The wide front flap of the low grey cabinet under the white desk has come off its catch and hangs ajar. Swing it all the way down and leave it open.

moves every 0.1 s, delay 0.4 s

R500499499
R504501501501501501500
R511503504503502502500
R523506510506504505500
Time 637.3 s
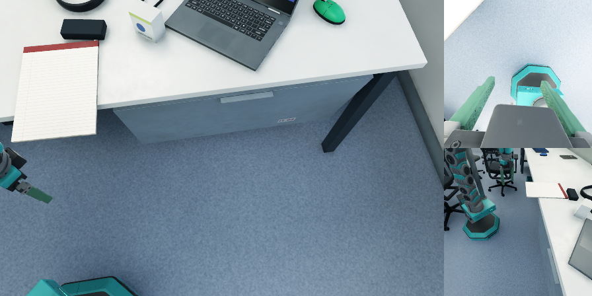C567 R392685305500600500580500440080e385613245

R536509517510506508500
R544512520512508510500
R546512522514509510500
R545511523514508509500
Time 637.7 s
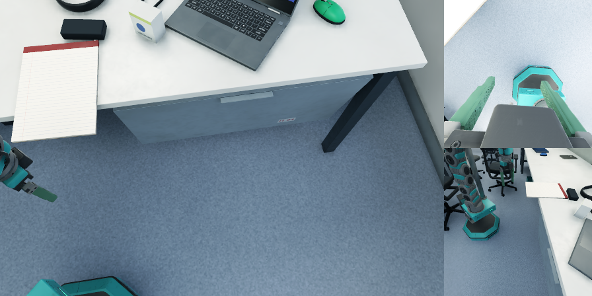C567 R396686306498600503579504438080e387613245

R545511523513508509500
R545512524513509510500
R545513523514509509500
R545512524514509509500
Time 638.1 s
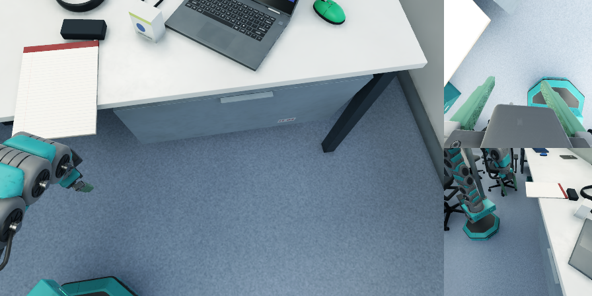C567 R415691316484596522569527432080e407616243

R544512525514509509500
R544513527514509509500
R543512527513509510500
R543512529514509510500
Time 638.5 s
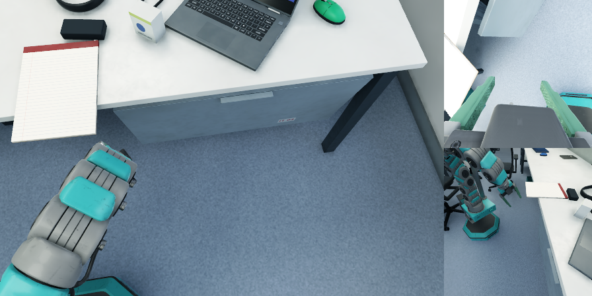C567 R432697325475588540556547431080e429625241

R542513530514509509500
R539514532513509509500
R536514535513510509500
R531516536513510509500
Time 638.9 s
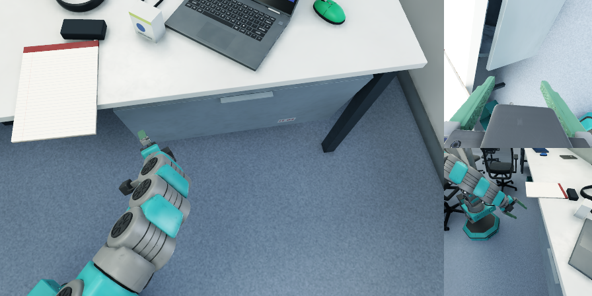C567 R454703338467572561536569438080e448639241

R521515535512508508500
R513511528509507505500
R504507519505505503500
R501501510503503502500
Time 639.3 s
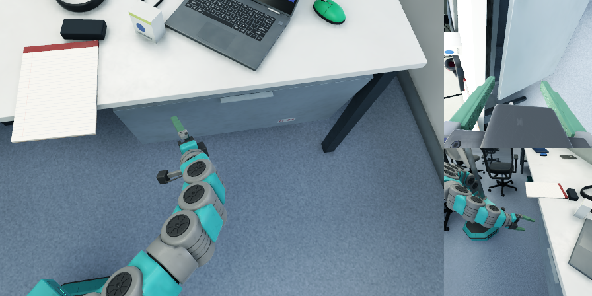C567 R469709351467556576519583447080e461656247

Re505494502
hold
hold
R500499499
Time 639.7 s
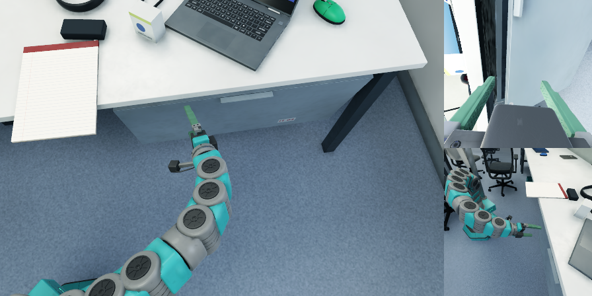C567 R476715364469543585506590457080e464669254

hold
hold
R501499498
hold
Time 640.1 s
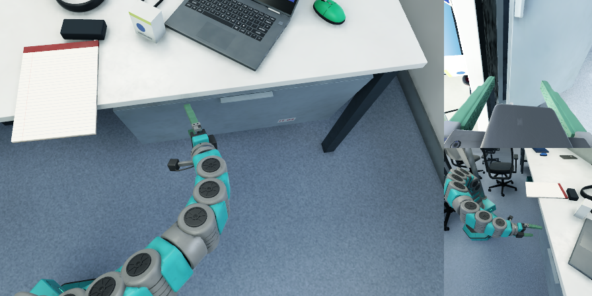C567 R476714364470542586506591458080e465667255

hold
R499500501
R499504507
R498508514e499504516
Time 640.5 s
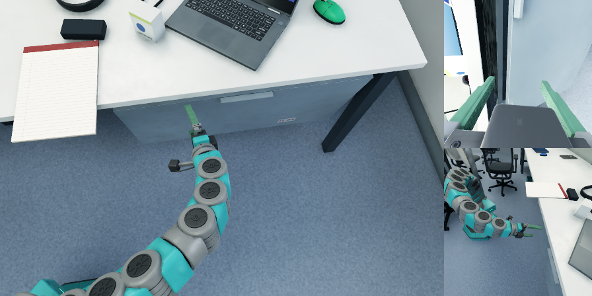C567 R476714364470542586506591458080e465667254

R496513522e499506525
R495514527e497508530
R496513528e494512530
R495511526
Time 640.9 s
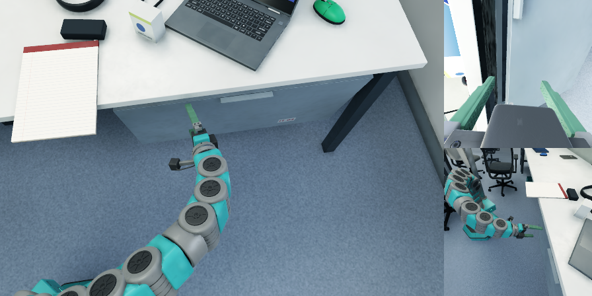C567 R476716366470542586506591458080e465668256

R495508521
R498506514
R499506506498501499500
R499506500495501499500
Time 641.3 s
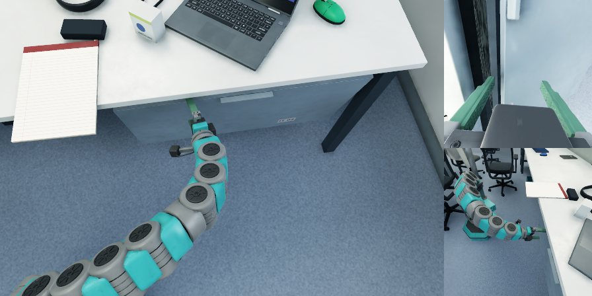C567 R474722378469542585506590458080e464672268

R500504492494500499500
R502504486494500499500
R503504480494500499500
R504506475493500499492
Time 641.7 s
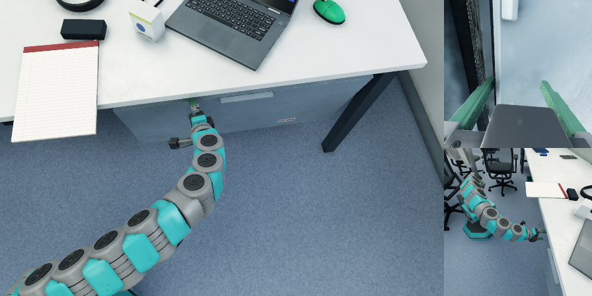C567 R474726383470544585506589455080e462675276

R504507472492500499500
R505508470492500499480
R505510467492499499500
R505514466491499499478
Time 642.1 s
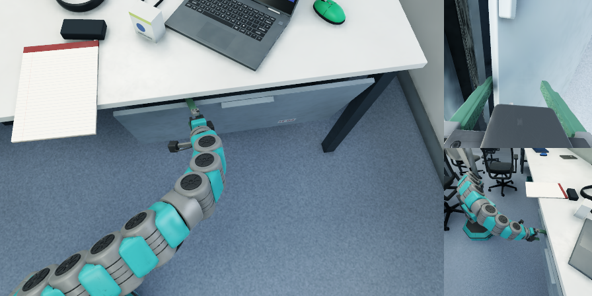C567 R474727377471553580507585447080e463670274

R505516465491500499500
R505517462493500500483
R505518462495500500500
R506519464496499499485
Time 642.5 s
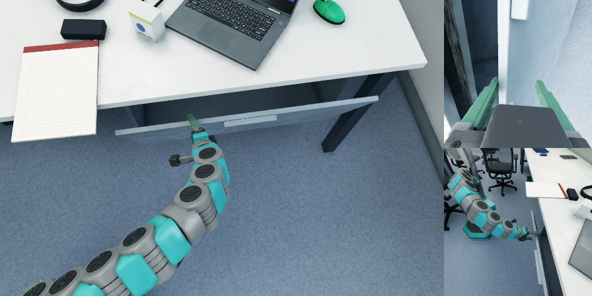C567 R476730364472561574509578439057e464664266

R505519466498499500500
R506520467
R506522467502500500500
R504526466503500500475
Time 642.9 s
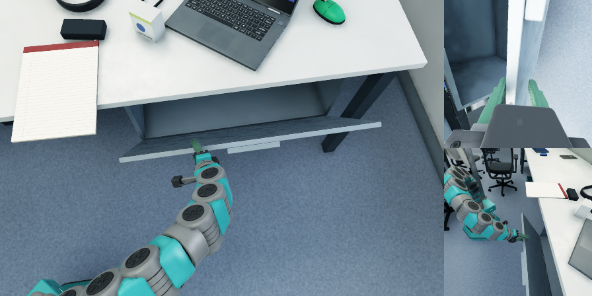C567 R478736350473567569509573432036e466662256

R504527468504500501500
R504527472506500501500
R504528474509499502500
R504529474510499503500
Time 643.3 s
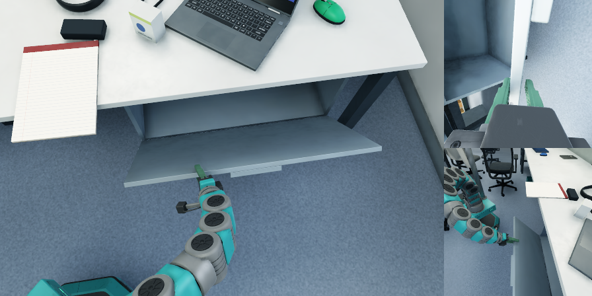C567 R481748333473567569510574433020e471667243

R503531475511500502500
R503533476511500502500
R503534478511500502500e522530488
R503534480511500502500e523530493
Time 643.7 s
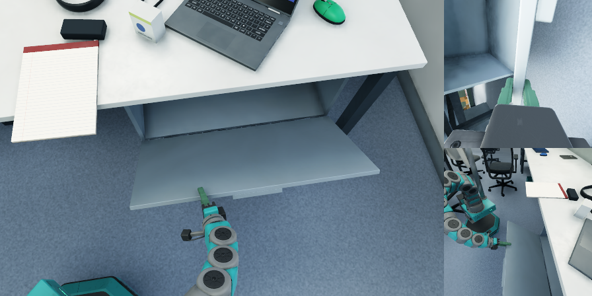C567 R482761321472558576509581442016e476681227

R503536481511500502500e519540494
R502535484510500502500e517541499
R501536486510500502500e516543504
R501536488511500502500e513548508
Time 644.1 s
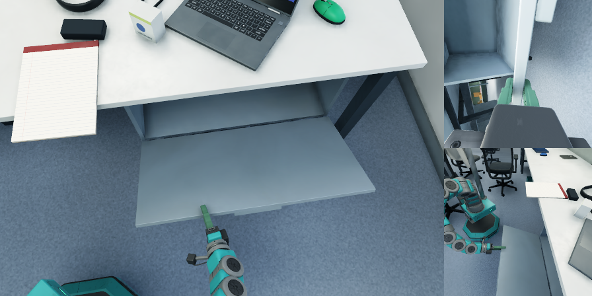C567 R484774312471545584506589455016e482700216

R501535490510500502500e511547511
R501532493509500501500e511544513
R500529495508500501500e510541512
R500524497507501501500e507538511
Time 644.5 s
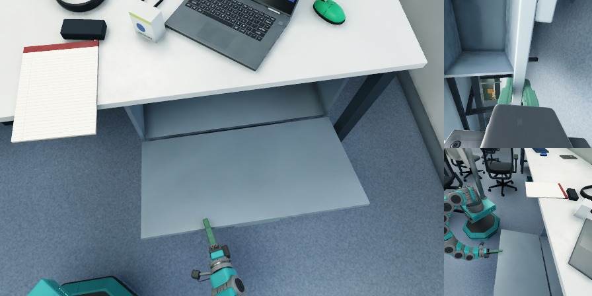C567 R485793304469525592504597475016e489719215

R500519498506501501500
R500515499504501501500
R500511500503501500500
R500507500502501500500
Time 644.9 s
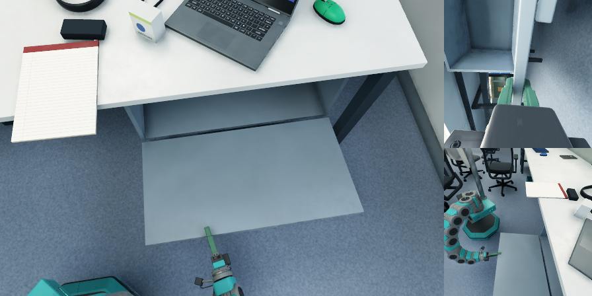C567 R485808301468511594502599489016e494740220

hold
R500499501
hold
hold
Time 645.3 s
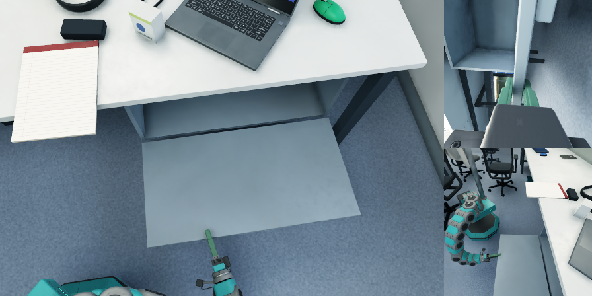C567 R485814300468504595501600496016e495752224

R500498500500501500534
hold
R500498499
hold
R500500498
R500499496
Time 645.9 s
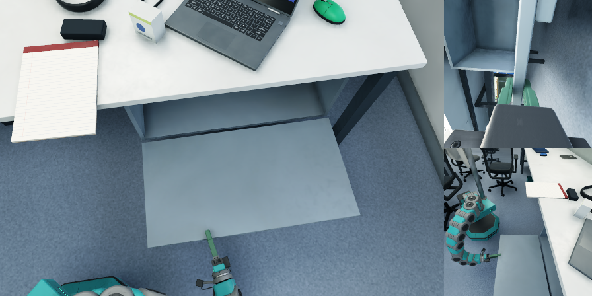C567 R485815300468504595501600496016e495754224

R501498491
R502497485
R504491472
R506483461
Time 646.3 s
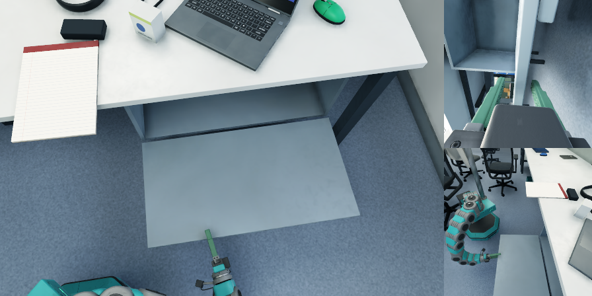C567 R486815300469504595500600496049e495754224

R505475462e501480462
R504469468e502473460
R503462473500499500500e500468463
R503457478e496464467
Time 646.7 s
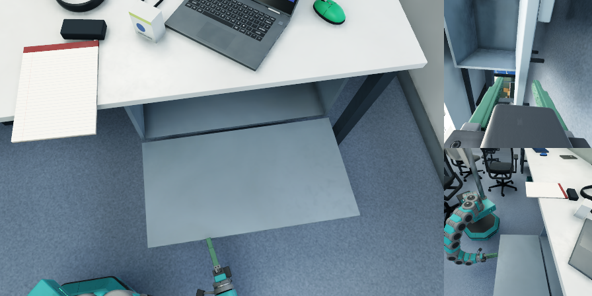C567 R487813292469504595501600496050e494752217

R501465486
R501477493
R500488497
R500494499
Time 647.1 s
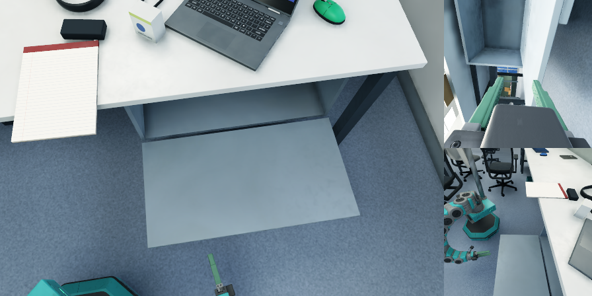C567 R489798276469505595501600495050e494740199

hold
R499499500
hold
hold
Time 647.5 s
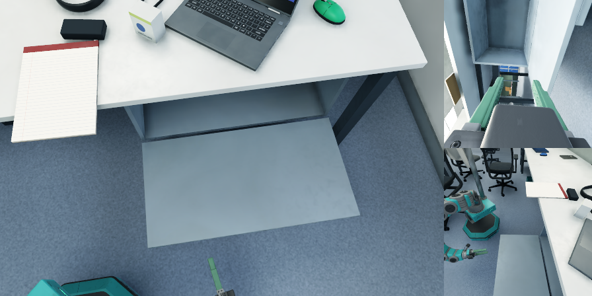C567 R489789273469505595501600495050e492730192

hold
R498498502
hold
hold
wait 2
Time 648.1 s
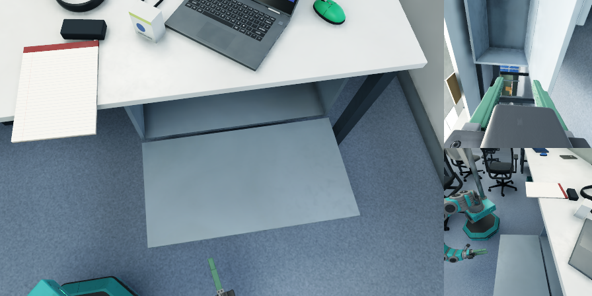C567 R489789273469504595500600496050e492730192

hold
hold
hold
hold
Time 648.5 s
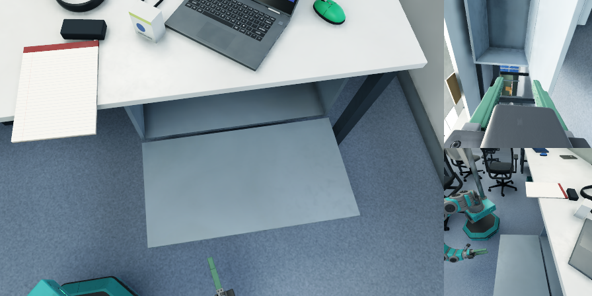C567 R489789274469504595501600496050e492730192

hold
hold
hold
hold
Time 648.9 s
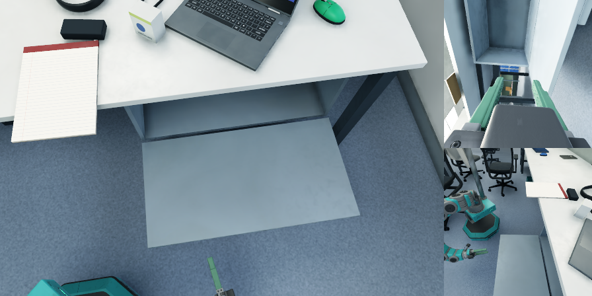C567 R489789274469504595501600496050e492730192

done
